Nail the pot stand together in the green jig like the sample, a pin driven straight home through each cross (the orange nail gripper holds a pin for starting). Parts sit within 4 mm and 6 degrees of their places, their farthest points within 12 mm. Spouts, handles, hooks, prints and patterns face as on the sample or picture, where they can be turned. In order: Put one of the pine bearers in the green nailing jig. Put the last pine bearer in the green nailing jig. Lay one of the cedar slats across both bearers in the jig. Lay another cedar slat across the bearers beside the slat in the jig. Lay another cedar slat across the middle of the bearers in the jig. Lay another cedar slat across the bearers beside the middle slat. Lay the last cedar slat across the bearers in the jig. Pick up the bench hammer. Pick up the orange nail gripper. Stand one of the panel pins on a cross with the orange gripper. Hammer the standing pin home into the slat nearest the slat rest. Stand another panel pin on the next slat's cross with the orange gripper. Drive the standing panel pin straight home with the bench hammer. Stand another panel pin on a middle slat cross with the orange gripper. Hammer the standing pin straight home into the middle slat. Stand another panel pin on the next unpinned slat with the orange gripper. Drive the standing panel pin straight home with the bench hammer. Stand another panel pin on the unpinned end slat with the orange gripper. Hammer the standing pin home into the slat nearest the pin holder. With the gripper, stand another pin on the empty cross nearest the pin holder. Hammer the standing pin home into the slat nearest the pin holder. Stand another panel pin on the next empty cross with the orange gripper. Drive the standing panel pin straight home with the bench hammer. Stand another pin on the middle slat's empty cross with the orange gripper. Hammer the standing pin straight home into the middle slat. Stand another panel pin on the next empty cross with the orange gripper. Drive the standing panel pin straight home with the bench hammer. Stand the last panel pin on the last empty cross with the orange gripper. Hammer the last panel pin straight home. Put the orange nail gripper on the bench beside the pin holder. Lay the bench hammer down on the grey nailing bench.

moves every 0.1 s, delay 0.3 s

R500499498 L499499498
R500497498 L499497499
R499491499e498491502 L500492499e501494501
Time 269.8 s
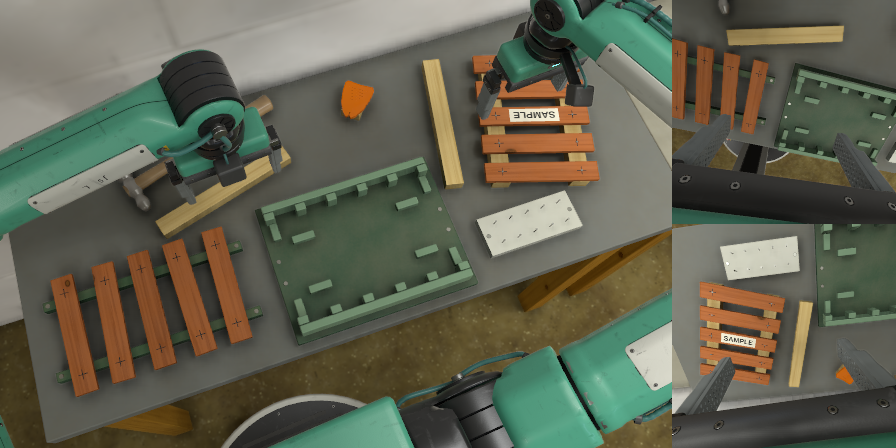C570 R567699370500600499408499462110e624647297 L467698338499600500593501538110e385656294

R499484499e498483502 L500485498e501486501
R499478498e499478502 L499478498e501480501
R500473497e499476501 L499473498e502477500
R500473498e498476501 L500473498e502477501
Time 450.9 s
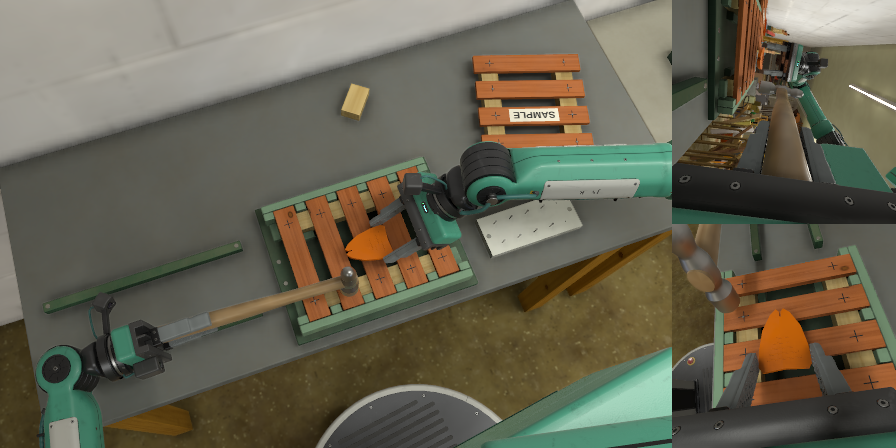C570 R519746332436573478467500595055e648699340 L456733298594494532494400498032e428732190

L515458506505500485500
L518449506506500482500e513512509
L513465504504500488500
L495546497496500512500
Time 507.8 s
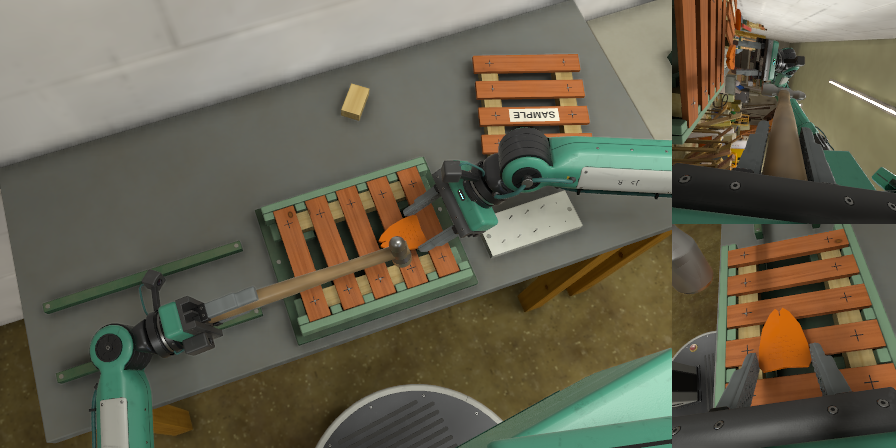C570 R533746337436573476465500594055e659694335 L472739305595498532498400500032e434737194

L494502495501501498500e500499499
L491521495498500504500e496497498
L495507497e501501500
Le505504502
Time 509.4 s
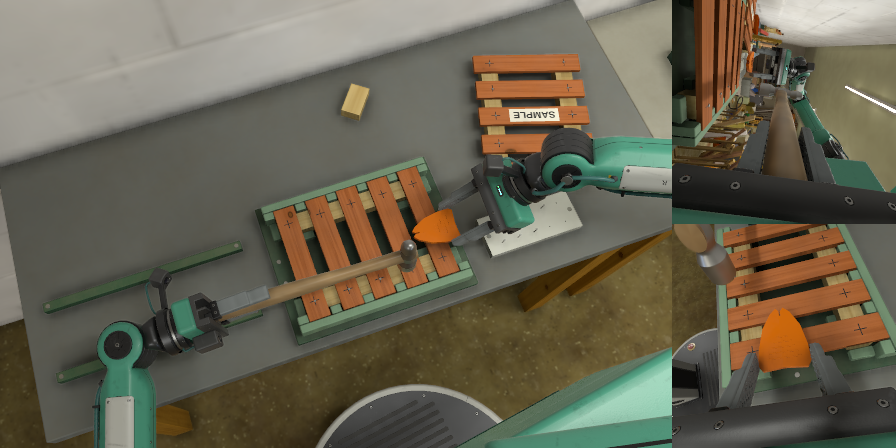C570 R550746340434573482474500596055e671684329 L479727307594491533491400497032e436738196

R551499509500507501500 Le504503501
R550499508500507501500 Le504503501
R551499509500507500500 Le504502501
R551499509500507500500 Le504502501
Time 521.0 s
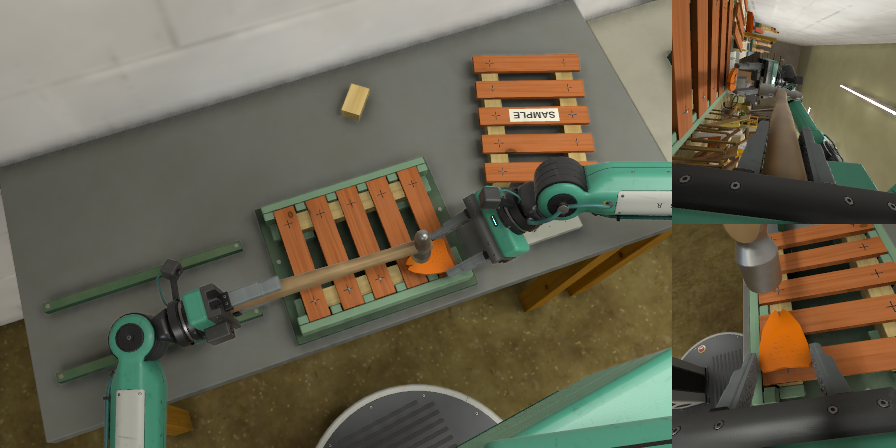C570 R544748327432569475466500594055e671687327 L483721310593485532486401496032e437739198

L479608491489501531500
R498499499501500499500 L492527495497500507500
L514415504510500473500
L507471501503500493500
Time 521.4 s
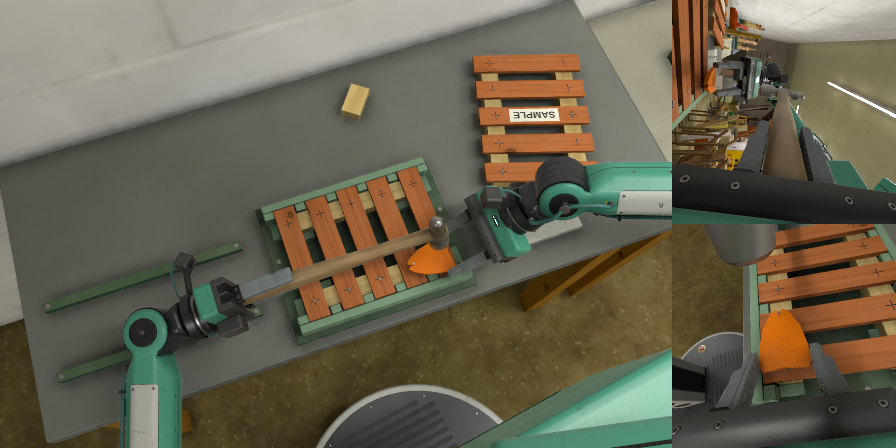C570 R544748327432569475466500594055e671687327 L486727310594489533490401497032e441742201

L485573492493501520500
R499499499500500499500 L486546493495500512500e482490492
L501448500506500484500e504503506
R499499498501500499500 L504453500504500487500e504503504
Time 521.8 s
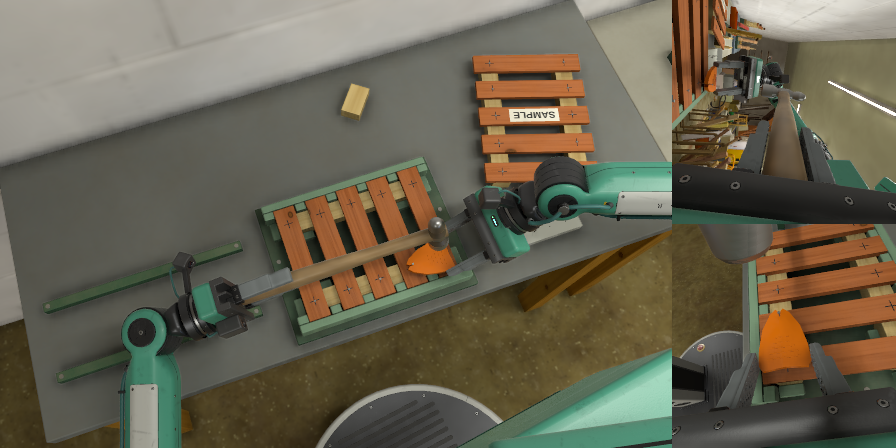C570 R544748327432570476466499594055e670688328 L486726310594488532489401497032e442742201

L494501495500501499500e499499499
L491520495498500504500e496497496
L494507497e501501499
Le506504501
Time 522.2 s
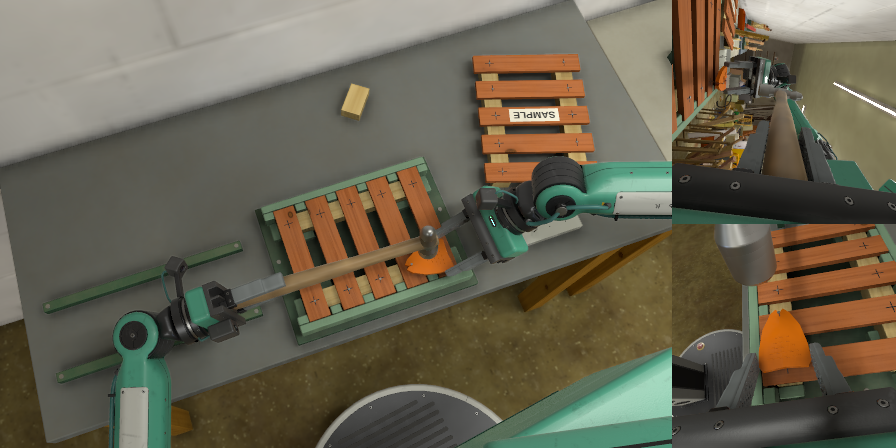C570 R544748327434571476466499594055e670688328 L484723309594486532487401496032e438740199

Le505503502
Le504502502
Le504503502
Le504503502
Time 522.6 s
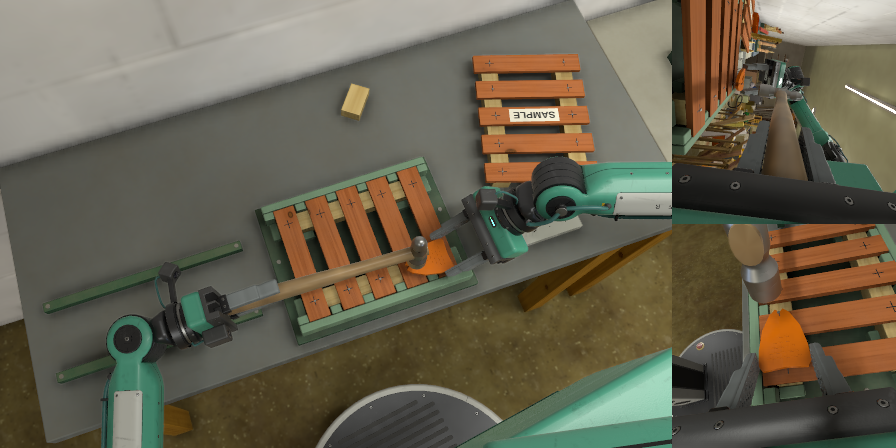C570 R544748327434571476466499594055e670688328 L481727309594491532491400498032e436739198

Le504503502
L505487501503500494500e507505504
L512468504504500488500e514509509
L516454505505500484500e520512512
L516449505506500483500e522513514
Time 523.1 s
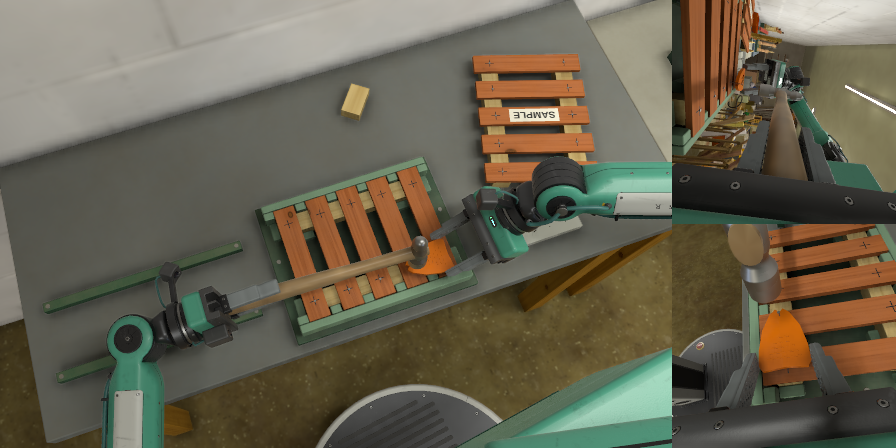C570 R544748327434571476466499594055e670688328 L482727309594491532491400498032e436739198

L504501500501500499500e504503503
L484592494491500526500e478486489
L482581493492500522500e480487489
L505455500505500484500e515509507
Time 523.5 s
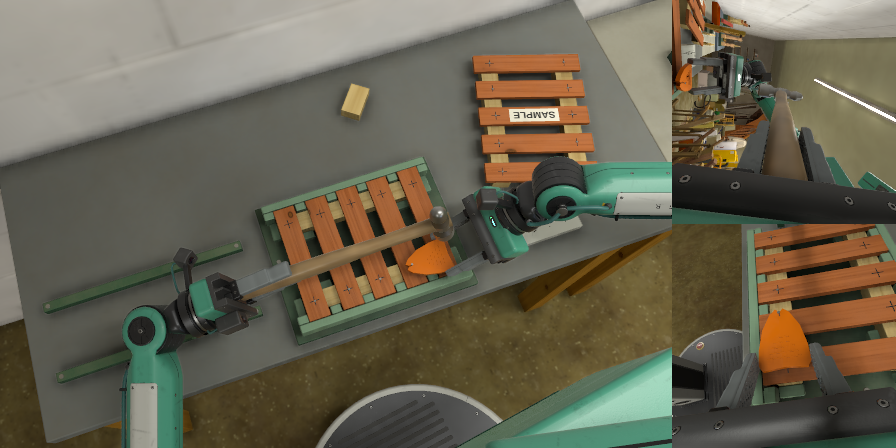C570 R544748327434571476466499594055e670688328 L488710311591472531473404491032e442743202

L515432503507500480500e519512510
R503500500501500499500 L494533495497501509500e494496497
L483575492492500520500e482489490
L494490497501500495500e502501500
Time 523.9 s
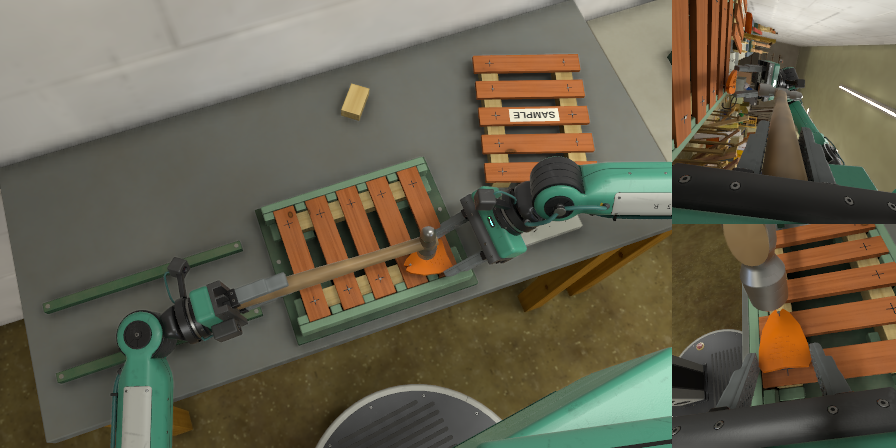C570 R543748327434571476466499594055e670688328 L486717311593481532482402494032e438740200

L505443501506500482500e513509507
L498477497504500493500e504503502
L491516495499500503500e497498497
L492515496e497497498
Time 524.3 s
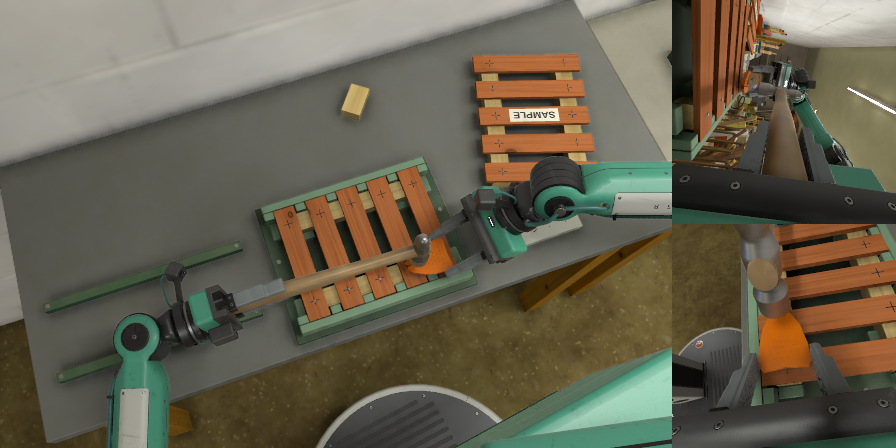C570 R543748327435572477466499594055e670688328 L484724310594488532489401497032e437739199

R499499498501500499500 Le503502501
Le505504502
R500499499500500500500 Le505503502
R500499499 Le504502502
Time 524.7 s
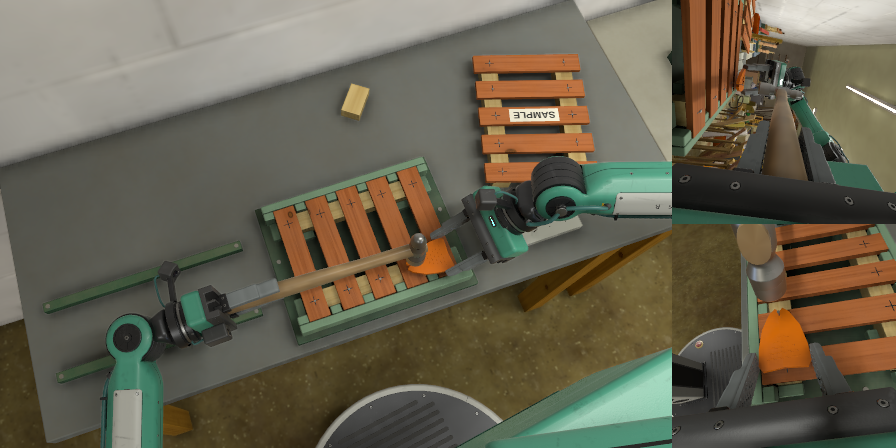C570 R544748327435572477466499594055e670688328 L481727309594491532492400498032e436739198

Le504502502
Le504503502
L501494499e505503503
L509477500503500492500e511507505
L516459502505500485500e518511508
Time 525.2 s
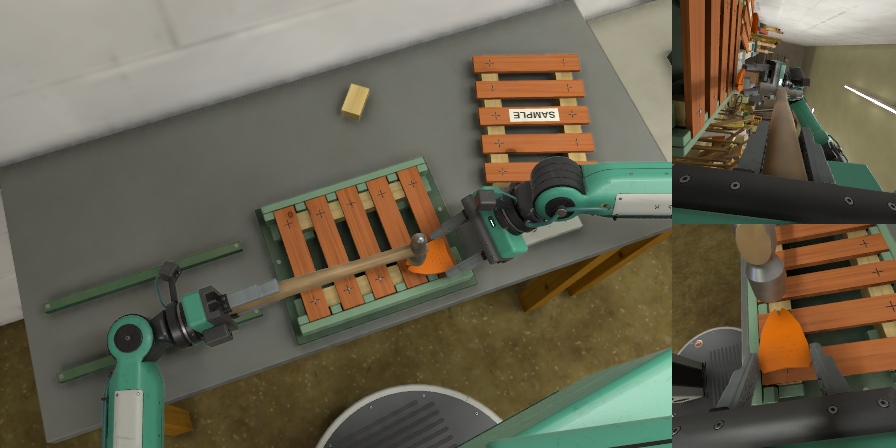C570 R544748327435572477466499594055e670688328 L481727309594491532491400498032e436739198

L518450503506500482500e522513512
L512465503505500488500e516509510
L494545497496500512500e490494496
L479608491489500531500e473484486
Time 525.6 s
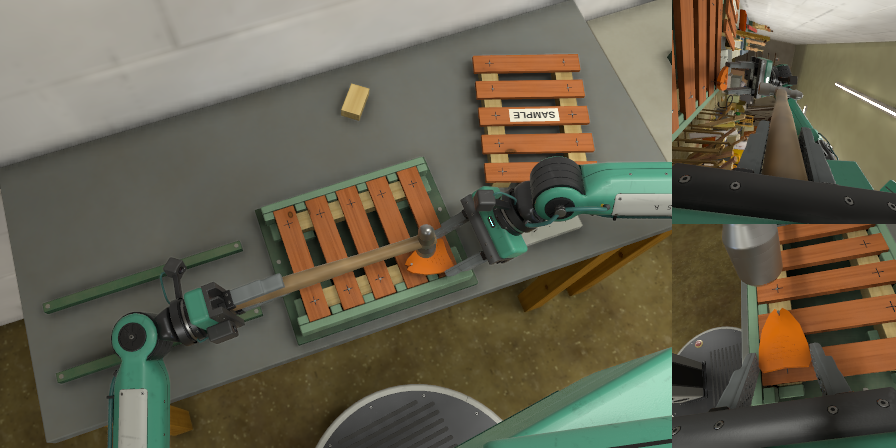C570 R544748327435572477466499594055e670688328 L486716310592478532479402494032e442742200

L492529495497500507500e493496496
R499499499500500499500 L514416504510500473500e525515515
L507470501503501493500e505504506
R500500499500500500500 L484575492492501521500e483489491
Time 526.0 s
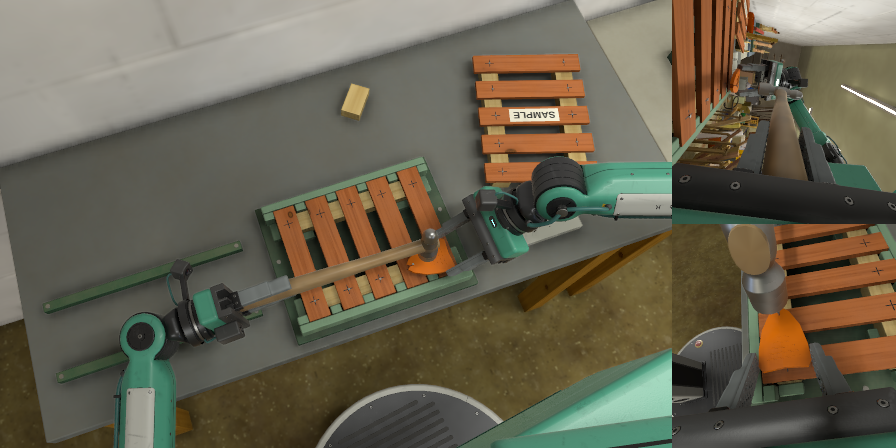C570 R544748327435572477466499594055e670688328 L484734309594498533498400500032e436739198

L485545493495500512500e487492492
L502448499507500483500e512507506
R500500498501500499500 L505452499505500487500e509506505
L493500496500500499500e500500499
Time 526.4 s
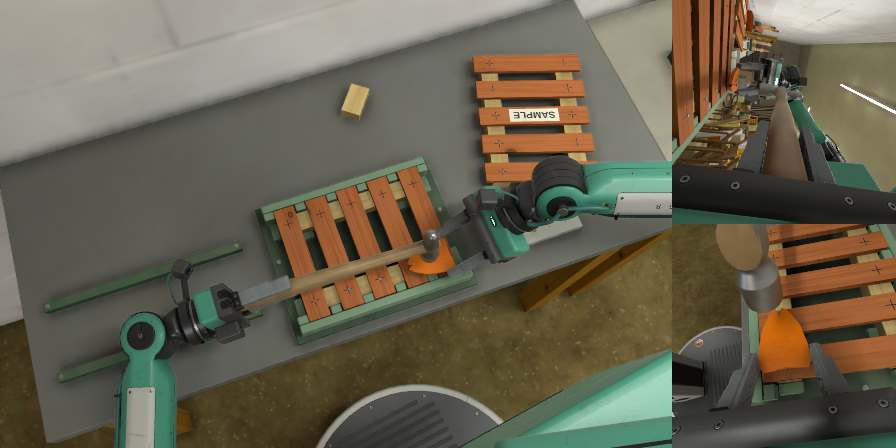C570 R544748327435572477465499594055e669688328 L484733309595497532497400500032e437739198

L490520496498500504500e495497497
L495506497e501500500
Le505503501
L501498499501500497500e505503501
